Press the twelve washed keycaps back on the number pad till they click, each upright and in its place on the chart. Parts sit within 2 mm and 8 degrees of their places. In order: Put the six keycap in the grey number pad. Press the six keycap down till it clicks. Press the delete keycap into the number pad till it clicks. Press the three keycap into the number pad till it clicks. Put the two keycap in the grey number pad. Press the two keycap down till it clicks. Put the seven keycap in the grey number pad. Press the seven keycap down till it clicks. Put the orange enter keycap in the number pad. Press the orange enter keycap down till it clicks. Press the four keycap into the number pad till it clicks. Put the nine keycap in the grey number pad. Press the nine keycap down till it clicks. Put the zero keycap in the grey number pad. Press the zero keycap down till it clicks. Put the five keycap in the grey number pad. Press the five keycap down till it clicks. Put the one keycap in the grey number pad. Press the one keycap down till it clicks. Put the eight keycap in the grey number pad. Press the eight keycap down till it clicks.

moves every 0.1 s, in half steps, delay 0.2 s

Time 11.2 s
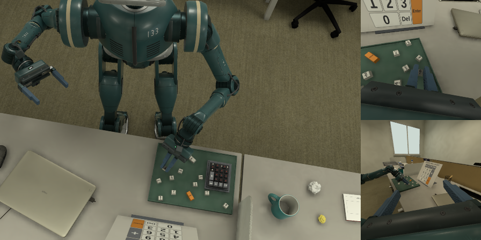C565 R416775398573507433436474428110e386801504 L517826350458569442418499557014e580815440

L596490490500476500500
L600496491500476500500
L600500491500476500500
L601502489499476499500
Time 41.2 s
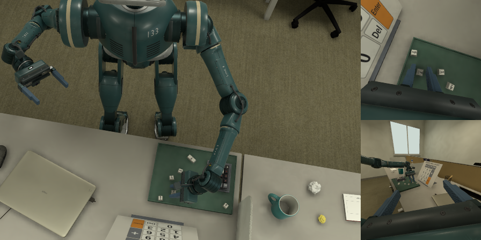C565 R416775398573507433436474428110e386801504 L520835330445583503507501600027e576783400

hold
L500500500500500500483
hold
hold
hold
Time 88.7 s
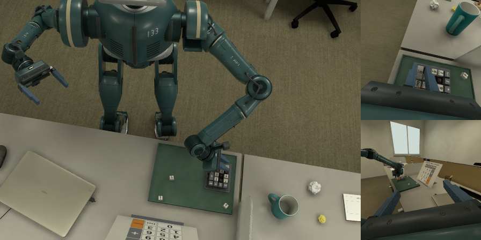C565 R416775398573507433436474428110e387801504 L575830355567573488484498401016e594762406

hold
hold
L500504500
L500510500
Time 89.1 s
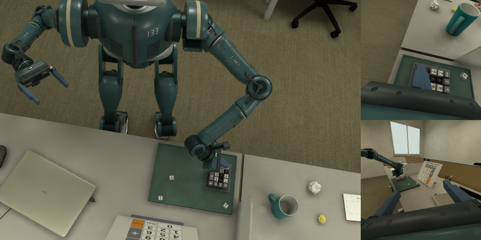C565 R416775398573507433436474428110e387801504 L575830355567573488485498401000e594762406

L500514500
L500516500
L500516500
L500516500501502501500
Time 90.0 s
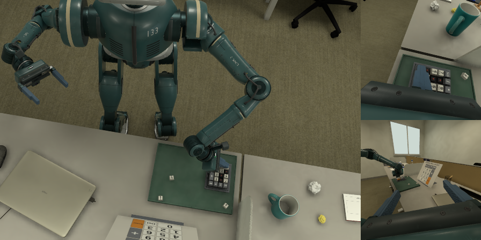C565 R415775398573507432436474428110e387801504 L575830355568573488485498401000e593763405

L484480491500498506527
L462484479501496511500
L439490469501494517500
L420494460502494518500
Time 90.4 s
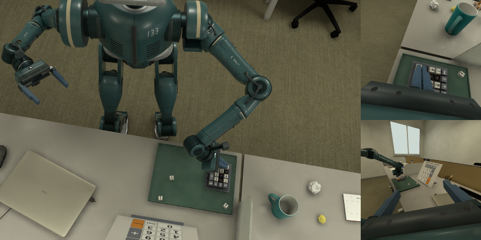C565 R416775398573507432436474428110e387801504 L570827353564576490486498401010e592762404

L409498455502494518500e440500456
L401500451501494520500
L403500450501494520500
L403502450501494520500
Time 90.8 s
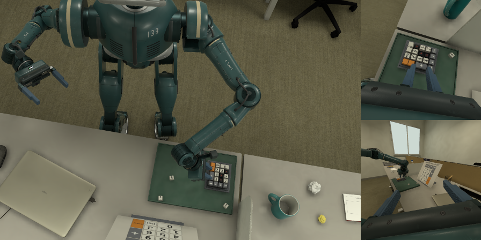C565 R416775398573507432436474428110e386802503 L551826343553585494491499400027e579763394

L403504452501494520500
L403506452500494518500
L404510451500494518500
L414520458500494518500
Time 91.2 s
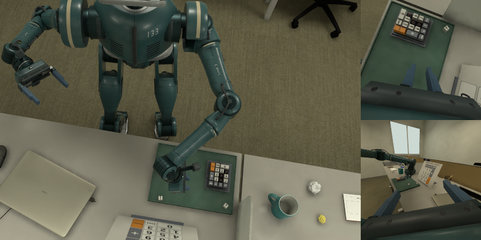C565 R416775398573507432436474428110e386802503 L529827333540592498496499400027e560765387

L430528467497494519500
L452530475498496514500
L472524483499498507500
L487514491499500504500
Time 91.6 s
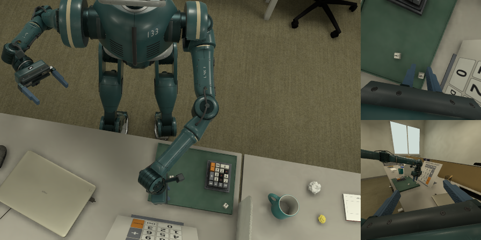C565 R416775398573507432436474428110e386802503 L514832326528596500501500400027e544768385

L494506497
hold
L500500500
hold
L501506499
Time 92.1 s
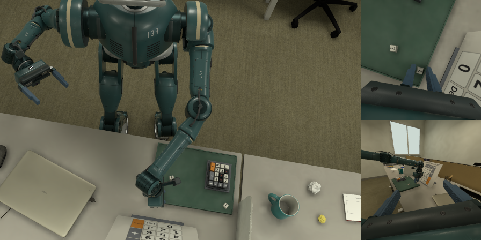C565 R416775398573507433436474428110e386802503 L512834325526596500501499400027e541769386

L500512500
L499512501
L500508500
hold
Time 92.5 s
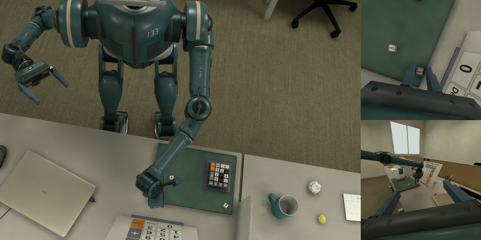C565 R416775398573507433436474428110e386802503 L512836325526596500501499400027e540770386

hold
L500500500500500500483
hold
hold
hold
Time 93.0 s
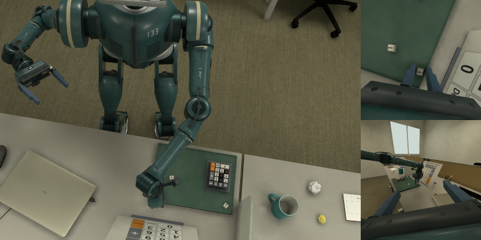C565 R416775398573507433436474428110e386802503 L512837325526596500501499400021e540770386

hold
hold
L501476499500512500495
L504452498500526500500
L510452501500534500500
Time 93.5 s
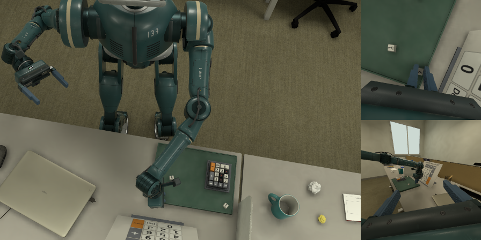C565 R416775398573507433436474428110e386802503 L512836325526596499500499400014e542769386

L516466503500536500500
L522480506500536500500
L524490506501538499500
L524496506501538499500
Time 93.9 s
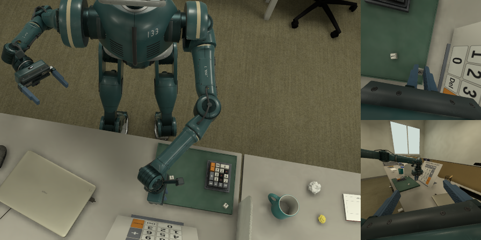C565 R416775398573507433436474428110e386802503 L514827325526596492474498403014e553765386

L524500506501538501500
L526500507501538501500
L523500507500538500500
L523500507500538500500
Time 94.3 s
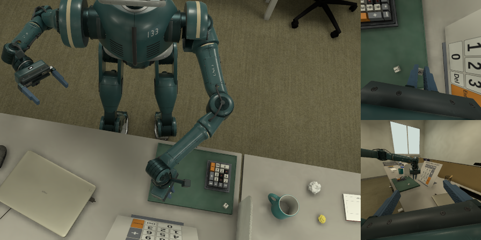C565 R416775398573507433436474428110e386802503 L520826326522596485447499415014e563764388

L523502507500538500500
L523502507500538500500
L525500509500538500500
L525500509500538500500
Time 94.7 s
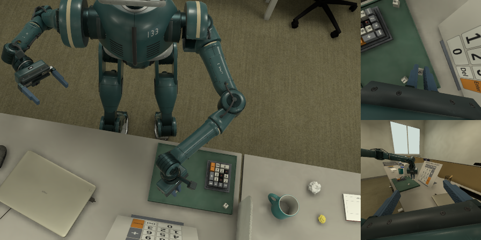C565 R416775398573507433436474428110e386802503 L525826328517596478425499434014e572763391

L523500507501538501500
L523502507503538500500
L523502507500538500500
L523500510500538500500
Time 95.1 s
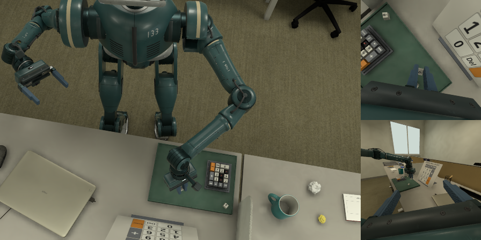C565 R416775398573507433436474428110e386802503 L531826330510596474407499462014e581762395

L523500510500538500500
L522500509500538500500
L522500509500538500500
L522500509500536500500e528492523
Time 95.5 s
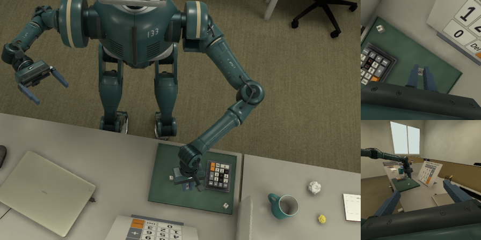C565 R416775398573507433436474428110e386802503 L535826332503596472401499487014e588762401

L523500510501536501500e525488520
L525500509501538501500e527496524
L523500510500538500500e522498520
L522500512500538500500
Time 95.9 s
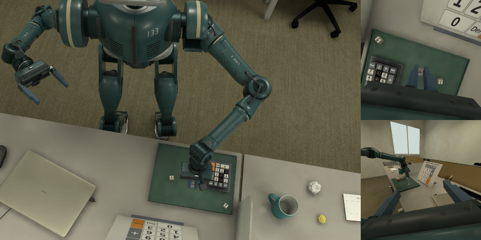C565 R416775398573507433436474428110e387802503 L540826334495596472401499516014e594761405

L522500512500540500500
L523500510500540500500
L523500510500538500500
L525500512500538500500
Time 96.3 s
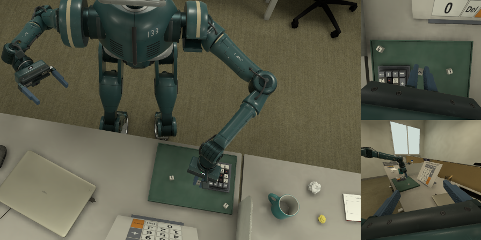C565 R416775398573507433436474428110e386802503 L546826336486596475412500548014e599760410

L525500512500538500500
L522500512500538500500
L523500513500538500500
L523500513500538500500
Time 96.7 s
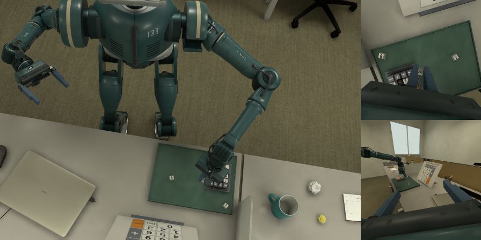C565 R416775398573507433436474428110e386802503 L551826338481596479427500568014e602761414

L523500513501538499500
L525500512501538499500
L523500513501538501500
L523500513501538501500
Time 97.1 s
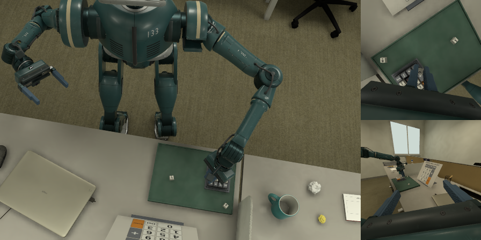C565 R416775398573507433436474428110e386802503 L556826341476596485449501586014e604761416

L526500513500540500500
L526500513499540499500
L525500512500538500500
L522506512500538500500
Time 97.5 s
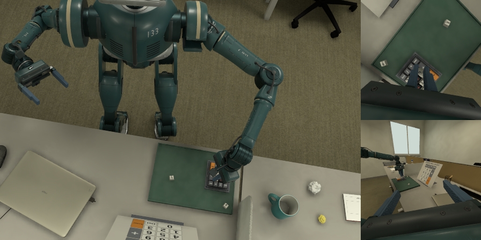C565 R416775398573507433436474428110e386802503 L562826344473596493477500597014e604761418

L518510510500538500500
L512512508500534500500
L509510505500528500500
L503506503500518500500
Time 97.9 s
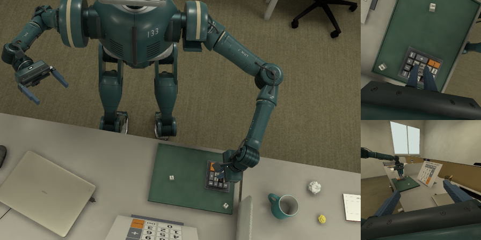C565 R416775398573507433436474428110e386802503 L566827346472596501505501600014e604762417

L500502500
hold
hold
L501506501
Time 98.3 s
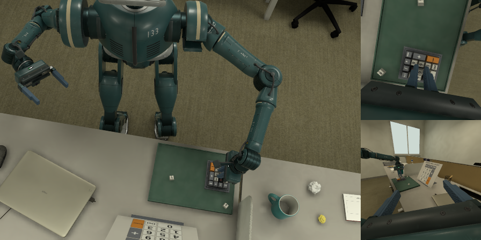C565 R416775398573507433436474428110e386802503 L567829347472596504516501599014e603763416

L501512501500502500500
L501514501
L500510500
hold
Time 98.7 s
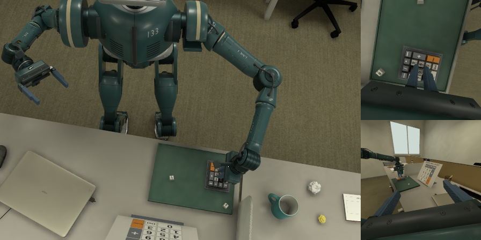C565 R416775398573507433436474428110e386802503 L567831347472596504517501599014e603763416

hold
hold
L500500500500500500510
L500500500500500500505
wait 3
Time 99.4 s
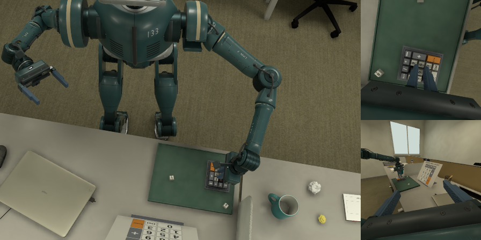C565 R416775398573507433436474428110e386802503 L567831347472596504517501598016e603764416

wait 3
L500496500
L500494500500500500481
L501494499
hold
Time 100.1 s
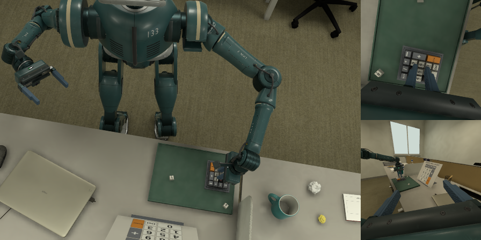C565 R416775398573507433436474428110e386802503 L567831347472596504517501598019e603763416

hold
hold
hold
hold
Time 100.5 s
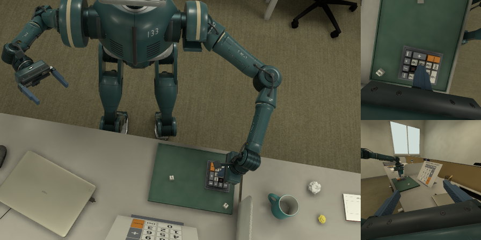C565 R416775398573507433436474428110e386802503 L567830346472596504517501599000e603763416

L499506501
L500512500
L500514500e499498499
L500516500
hold
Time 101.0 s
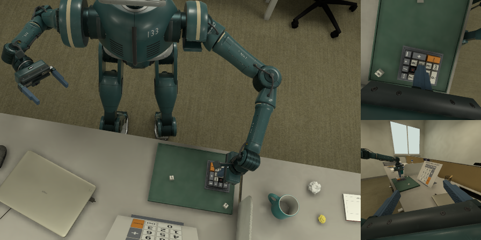C565 R416775398573507433436474428110e386802503 L567831347472596504517501598000e603763416

hold
L500504500
L500494500
L496484499500498500500
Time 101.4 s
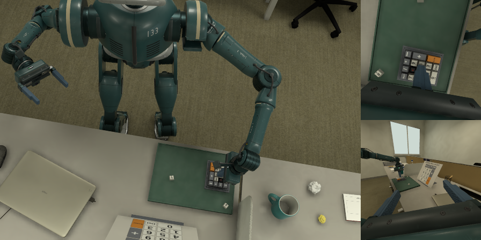C565 R415775398573507433436474428110e387802503 L567831347472596504517501598000e603763416

L486478498499496504527
L464482498500492508500
L442488496501488511500
L423492495502488513500
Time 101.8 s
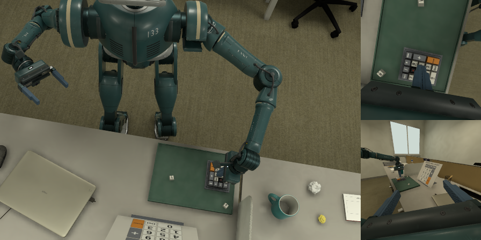C565 R416775398573507432436474428110e386802503 L565828346470595503515501599008e603762416

L413496494502488513500
L408498495501486514500
L408498495501486514500
L409502496499488513500
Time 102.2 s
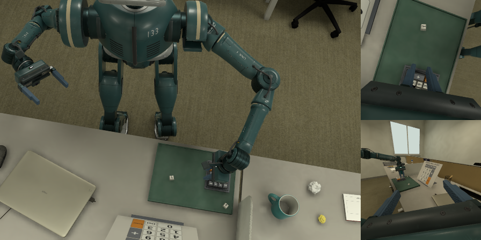C565 R416775398573507433436474428110e386802503 L547826346461592502506501600027e600764412

L411508495499488513500e478508477
L420518495499488513500
L435524495499488513500
L455528499499490510500
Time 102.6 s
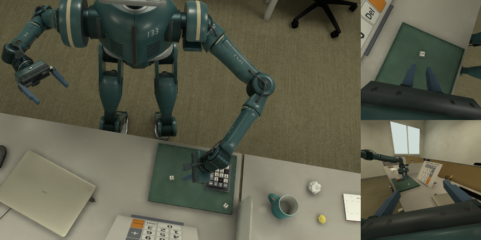C565 R416775398573507432436474428110e386802503 L527827345452588498496500600027e595767408

L472524499
L487514499499498501500
hold
hold
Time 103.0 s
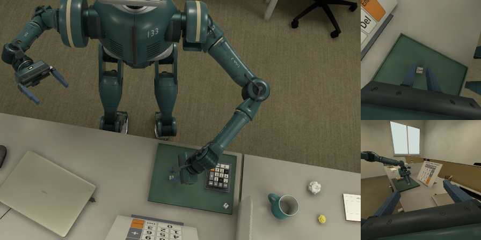C565 R416775398573507433436474428110e386802503 L518832345447585495490500599027e593770406

hold
L500506500
L500514500
L500514500
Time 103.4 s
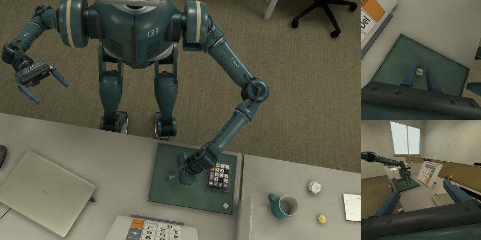C565 R416775398573507433436474428110e386802503 L518833345447585494490500599027e593770407

L500508500
hold
hold
L500500500501500501483
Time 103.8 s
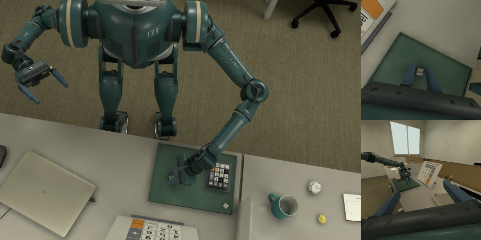C565 R416775398573507433436474428110e386802503 L518835345447585494490501599027e593771407

hold
hold
hold
hold
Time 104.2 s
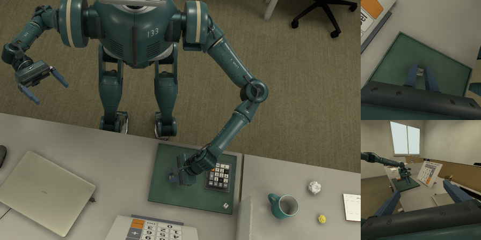C565 R416775398573507433436474428110e386802503 L518835345447584495490500599014e592771407

hold
L501476499500488500496
L504454498500474500500
L513452498497466500500
L518466498500462500500
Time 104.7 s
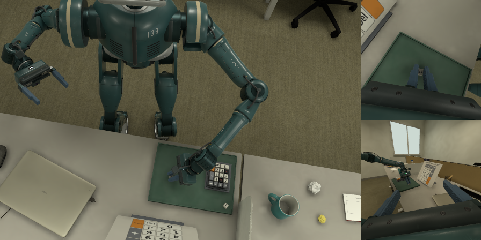C565 R416775398573507433436474428110e386802503 L518832344447584491483500599013e595769408

L524480500500462500500
L527490500500462500500
L530494500500462500500
L530498500500462500500
